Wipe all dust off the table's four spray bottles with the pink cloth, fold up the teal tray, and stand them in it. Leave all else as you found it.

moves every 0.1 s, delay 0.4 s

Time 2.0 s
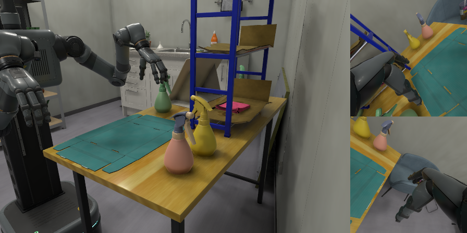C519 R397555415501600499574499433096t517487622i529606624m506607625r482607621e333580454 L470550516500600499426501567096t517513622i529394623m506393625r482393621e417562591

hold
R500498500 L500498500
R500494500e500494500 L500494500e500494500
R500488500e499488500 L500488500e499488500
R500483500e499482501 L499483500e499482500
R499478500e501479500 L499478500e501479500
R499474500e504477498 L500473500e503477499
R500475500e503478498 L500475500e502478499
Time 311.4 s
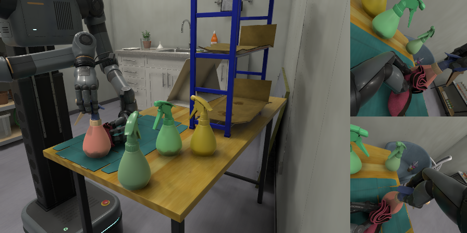C519 R431559440500600499522499402011t515531624i524558625m506558624r487557621e345525425 L437588454438511422422478559005t509472622i523453624m506449627r487454620e409542578

L493489497498496502500
L497475492
L502467488
L503465485500501500500
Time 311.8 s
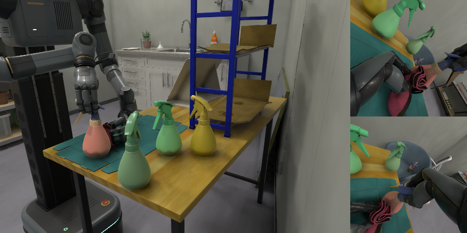C519 R431559440500600499522499402011t515531624i524558625m506558624r487557621e345525425 L436589454440510421421477557005t509472622i523453624m506449627r487454620e406543579

L504464485500502499500
L505468487500503499500
L505487493501504498500
L504505498501504498500
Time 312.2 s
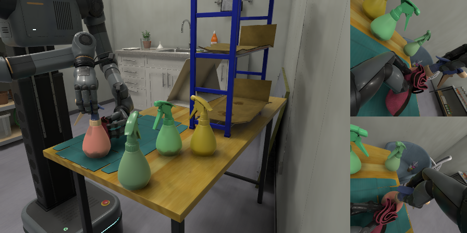C519 R431559440500600499521499402011t515531624i524558625m506558624r487557621e345525425 L435579452441509419420477555005t509473622i523453624m506449627r487454620e410542582

L504501498501504498500
L503491496501504498500
L502502499
L501522505
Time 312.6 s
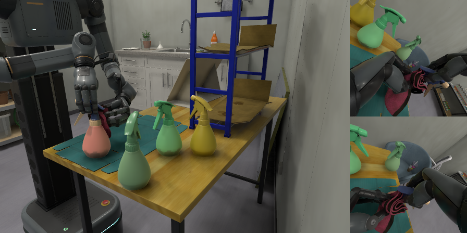C519 R431559439500600499521499402011t515531624i524558625m506558624r487556621e345525425 L437570448437512423423478559005t509473622i523453624m506449627r487454620e413541581

L502533510
L503536512
L501536509
L500531504500501500500
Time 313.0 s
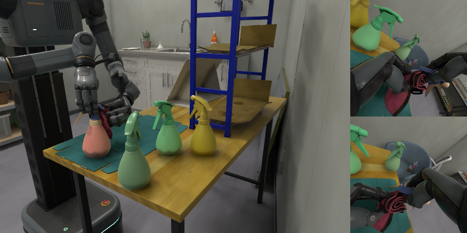C519 R431559440500600499521499402011t515531624i524558625m506558624r487556621e345525425 L437571448434514426425479563005t509473623i523453624m506449627r487454620e417541580

L504519500501503498500
L507507495501506497500
L508502493501507496500
L507498492501506496500
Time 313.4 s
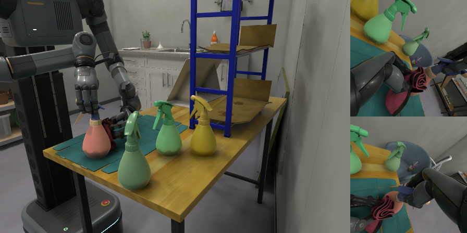C519 R431559440500600499521499402011t515531624i524558625m506558624r487556621e345525425 L438586453435513426425479562005t510473623i523453624m506449627r487454620e415542577

L503486491
L497474490
L492466488
L490464487
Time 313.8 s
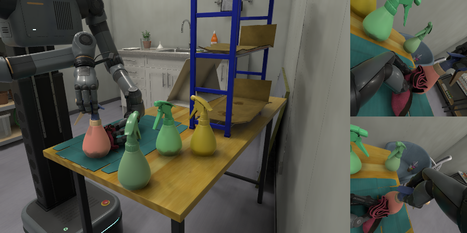C519 R431559440500600499521499402011t515531624i524558625m506558624r487556621e345525425 L440589452430517430428482568005t510473623i523453624m506449627r488454620e418542574

L492464488
L493468490499501500500
L498488494499503499500
L502504497499505498500
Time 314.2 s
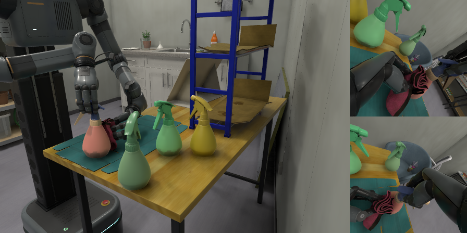C519 R431559440500600499521499402011t515531624i524558625m506558624r487556621e345525425 L440579448429519432430483569005t510473623i523453624m506449626r488454620e424539577

L502499495499506497500
L501490494499505497500
L503501496499504498500
L506521501
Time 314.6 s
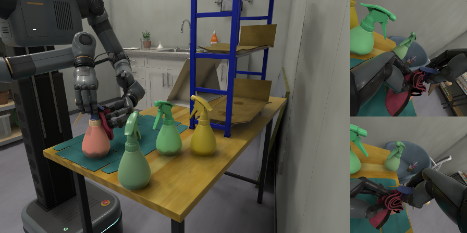C519 R431559439500600499521499402011t515531624i524558625m506558624r487556621e345525425 L439570446427520435432484571005t510473623i523453624m506449627r488454620e427538576

L509533505
L510536506
L508535505
L505531504
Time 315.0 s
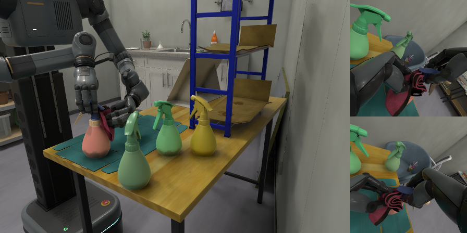C519 R431559440500600499521499402011t515531624i524558625m506558624r487556621e345525425 L440571445424522439436488576005t510473623i523453624m506449627r488454620e429538573

L499518505501497501500
L494507507502494503500
L495501506501495503500
hold
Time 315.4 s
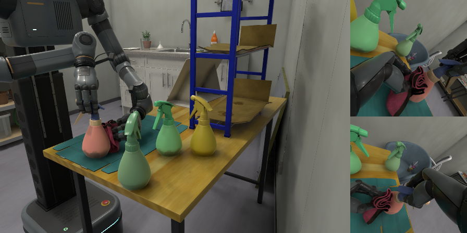C519 R431559440500600499521499402011t515531624i524558625m506558624r487556621e345525425 L443584447423521439436488576005t510473623i523453624m506449627r488454620e426540569

L499500499
hold
hold
R500504501 L508498507
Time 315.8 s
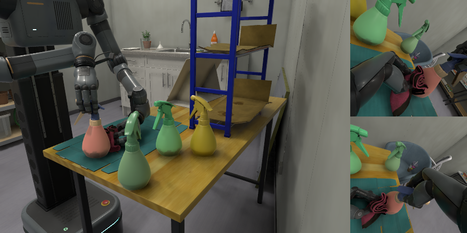C519 R431559440500600499521499402011t515531624i524558625m506558624r487556621e345525425 L442589449427520435432485572005t510473623i523453624m506449627r488454620e423541570

R500503501 L518495515500501500500
R500502501 L526488520500505497500
R501501501 L529479521499510493500
R501499501 L525468517498515487500
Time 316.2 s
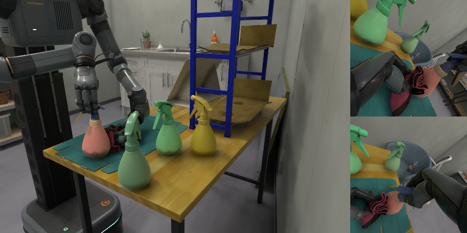C519 R431559440500600499521499402011t515531624i524558625m506558624r487556621e345525425 L442588450427520435432485572005t510473623i523453624m506449627r488454620e423541571

R500496500 L518460512498518484500
R499492500 L513451510496513485500
R499489500 L513447511494508487500e517485517
R500482501e506490491 L520454516495511487500
